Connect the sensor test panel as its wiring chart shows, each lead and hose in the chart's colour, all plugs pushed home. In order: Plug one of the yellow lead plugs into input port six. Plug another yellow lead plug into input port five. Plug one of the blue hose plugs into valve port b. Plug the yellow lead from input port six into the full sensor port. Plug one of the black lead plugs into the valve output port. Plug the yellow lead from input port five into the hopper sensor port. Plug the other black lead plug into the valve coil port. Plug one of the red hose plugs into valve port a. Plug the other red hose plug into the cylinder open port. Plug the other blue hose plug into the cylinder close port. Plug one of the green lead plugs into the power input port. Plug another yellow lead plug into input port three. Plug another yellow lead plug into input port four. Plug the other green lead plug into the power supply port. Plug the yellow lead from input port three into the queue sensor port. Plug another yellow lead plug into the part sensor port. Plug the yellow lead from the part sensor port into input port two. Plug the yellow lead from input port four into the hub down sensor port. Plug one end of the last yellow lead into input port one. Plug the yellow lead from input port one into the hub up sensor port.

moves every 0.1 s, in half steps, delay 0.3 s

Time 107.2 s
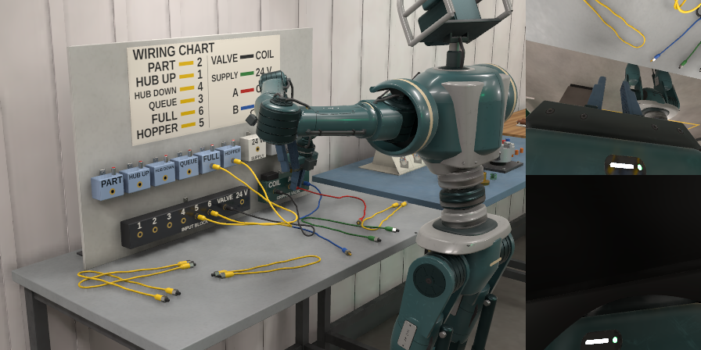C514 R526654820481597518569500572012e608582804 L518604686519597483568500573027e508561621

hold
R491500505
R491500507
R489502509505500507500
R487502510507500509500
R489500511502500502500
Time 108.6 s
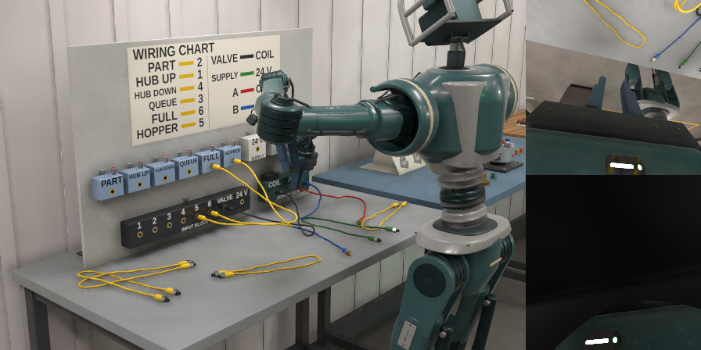C514 R526655820481597518569500572012e608582803 L518604686519597483568500573027e508561621

R496498503
R502498498
R502498496
hold
R502498496
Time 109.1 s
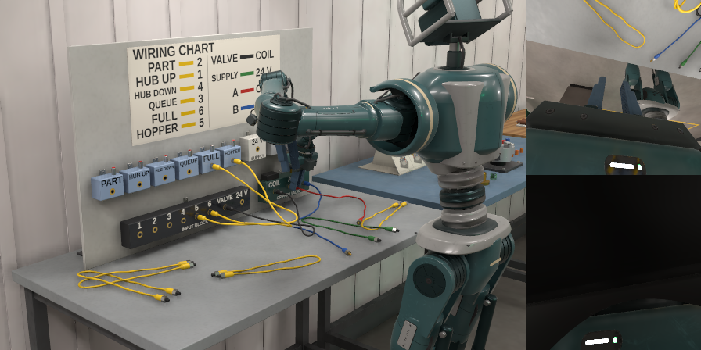C514 R526655820480596519569500572012e609582804 L517604686519597482568500573027e508561621

hold
R502498496500500498511
hold
hold
hold
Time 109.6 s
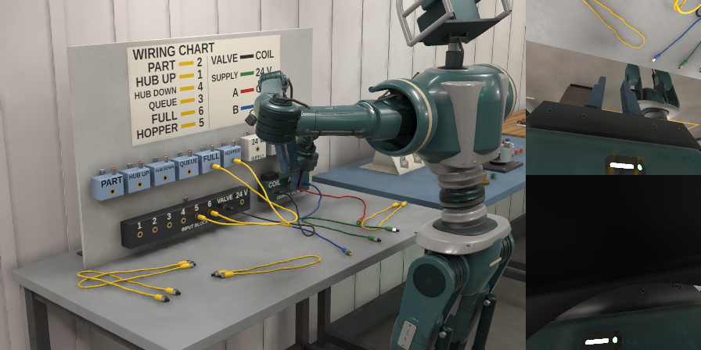C514 R526655820480596519569500572012e609582804 L517605686519597482568500573027e508561621

hold
hold
hold
hold
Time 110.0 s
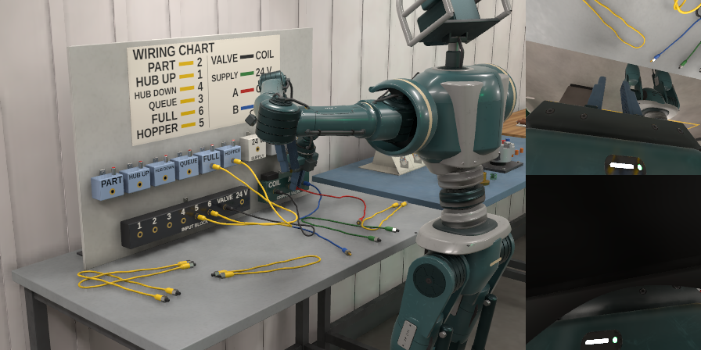C514 R526655820480596519569500572017e609582804 L517605686519597482568500573027e508561621

R502496496500502500500
R514478488500516500500
R529462479500534500504e518466518
R540456473500556500500
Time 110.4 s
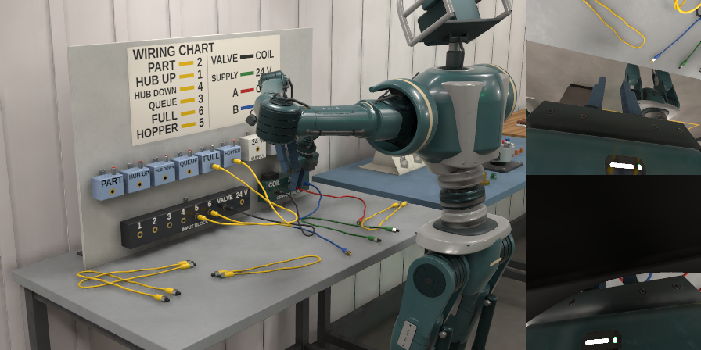C514 R527654819481596520570500571023e609582804 L517605686519597482568500573027e508561621

R546466469498576500500
R548476471498586500500
R546486473500588500500
R544492473500588500500
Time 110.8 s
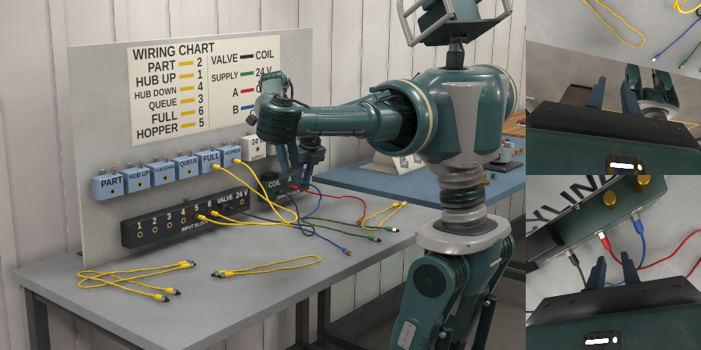C514 R536646813490596526594501533027e612575808 L517604686519597482568500573027e508561621

R540496473498590500500
R539500474498590498500
R539502474498590498500
R540502473500590500500
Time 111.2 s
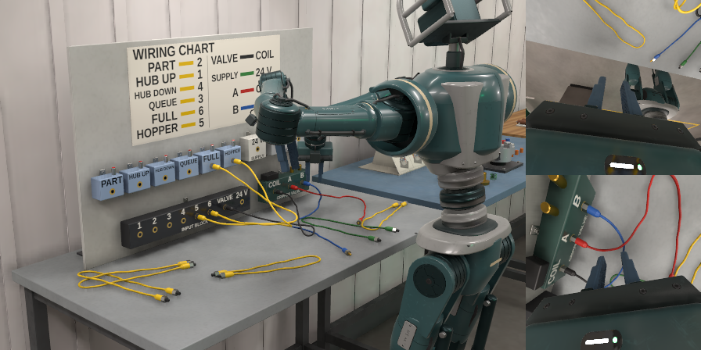C514 R543644808505596527598501478027e611575807 L517604686519597482568500573027e508561621

R537502474500588500500
R536502472500588500500
R534504472500588500500
R534504472500588500500
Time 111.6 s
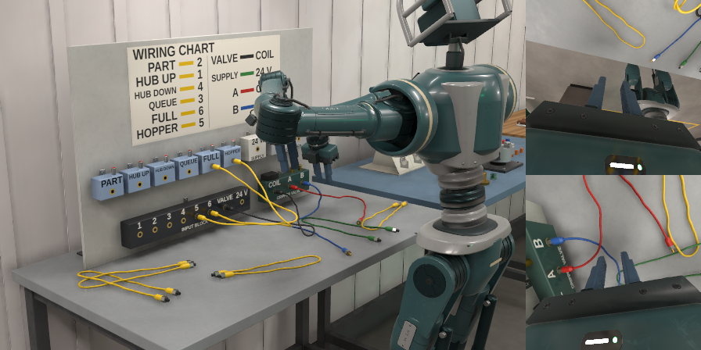C514 R551644802520596517565500424027e611577807 L517604686519597482568500573027e508561621

R534502472500588500500
R534502472500588500500
R532502472500588500500
R530504471498590500500
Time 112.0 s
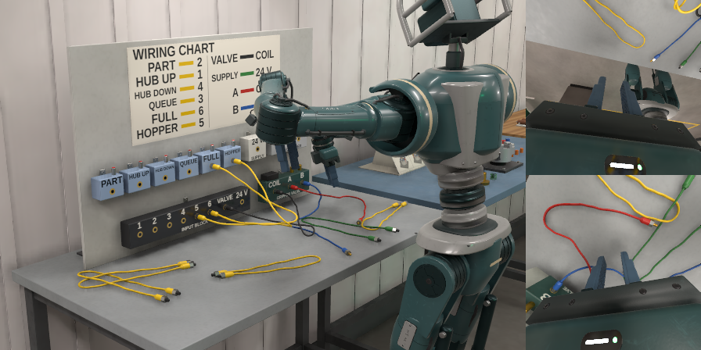C514 R558645796527596502506500400027e616581809 L517605686519597482568500573027e508561621

R530504471500588500500
R528502471500588500500
R528502471500590500500
R527504475500588500500
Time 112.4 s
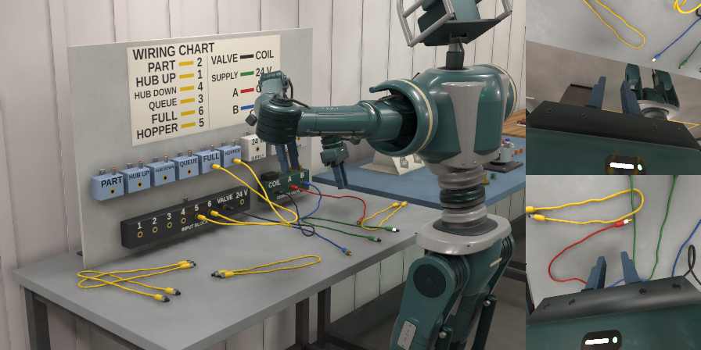C514 R565646790522596486445500416027e625584813 L517604686519597482568500573027e508561621

R527508475500588500500e561504515
R525510477498588500500
R525516477498590500500
R522526481498586498500
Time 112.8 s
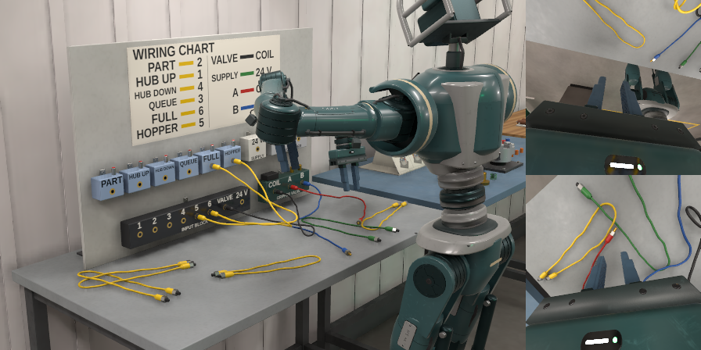C514 R570646784508597476406500466027e637586816 L517604686519597482568500573027e508561621

R518540482500578498500
R511550489500554500500
R504550497500530500500
R500534500 L500500500
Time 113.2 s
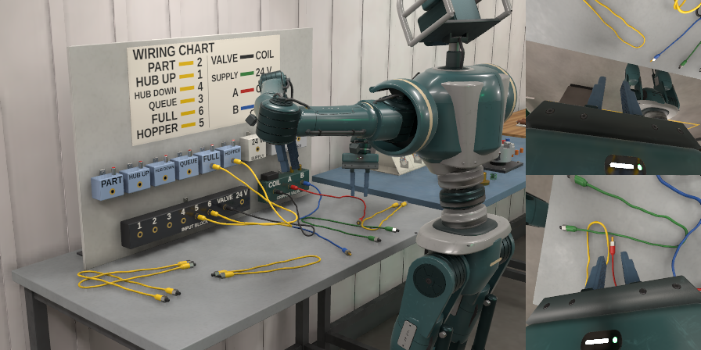C514 R575652780493597475404500527027e648589817 L518604686519597482568500573027e508561621

hold
R500502500500500500500
hold
hold
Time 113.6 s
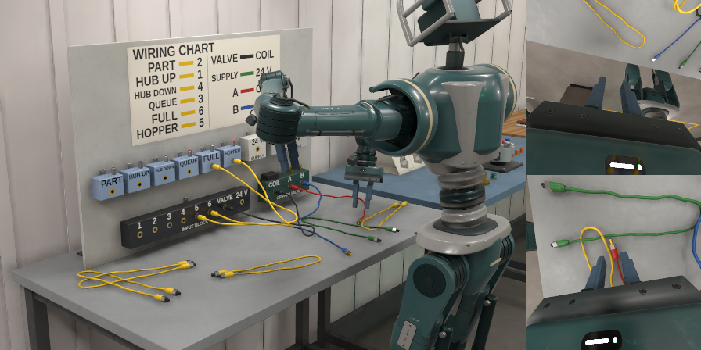C514 R575659780490597476408500539027e650592816 L517605686519597482568500573027e508561621

R507508523498496500482
R515516546496492502500
R519522557496492502500
R518522553498492502500
R510528531
